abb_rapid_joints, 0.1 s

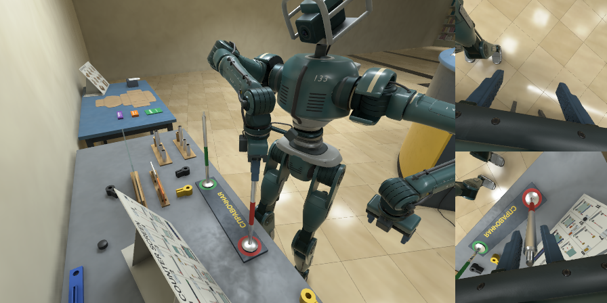R joints 113 -5 -112 68 121 -78 113, 472 76 334, -2 0 -100, 74 67 -1, 30. L joints 77 86 -103 120 87 -92 25, 230 400 166, -44 7 -90, 17 99 0, 82. Torso joints 488. Base. Camera 895 388 721, -61 -60 -52, -70 71 0
T_ROB_R: MoveAbsJ [112.7,-4.6,-112.1,68.5,121.4,-78.3,113.1], vmax, fine, tool0;
T_ROB_R: g_MoveTo 29.6;
T_ROB_L: MoveAbsJ [77.3,86.1,-103.3,120.3,87.3,-91.7,25.4], vmax, fine, tool0;
T_ROB_L: g_MoveTo 82.1;
Set_torso [487.5];
Set_base [0.0,0.0,0.0];

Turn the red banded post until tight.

T_ROB_R: MoveAbsJ [110.5,-4.0,-108.8,68.0,117.7,-80.7,86.1], vmax, fine, tool0;
